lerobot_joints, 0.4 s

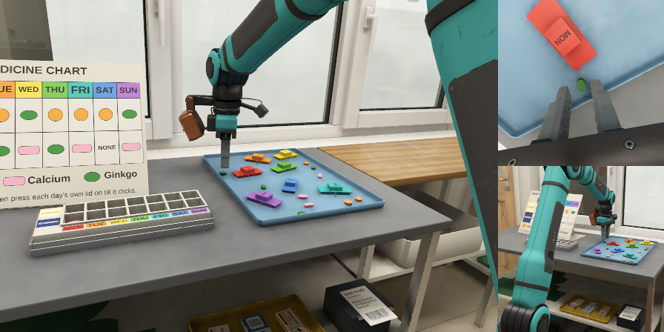R joints 3 24 91 0 64 -68, 862 -47 41, 0 0 -100, -90 43 0, 24. Camera 109 324 331, 81 -48 -34, -49 -87 5
{"j1.pos": 3.4, "j2.pos": 24.1, "j3.pos": 91.4, "j4.pos": 0.1, "j5.pos": 64.1, "j6.pos": -67.7, "grip.pos": 22}

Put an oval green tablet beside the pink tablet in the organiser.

{"j1.pos": 3.4, "j2.pos": 24.9, "j3.pos": 92.5, "j4.pos": 0.1, "j5.pos": 62.3, "j6.pos": -69.9, "grip.pos": 22}
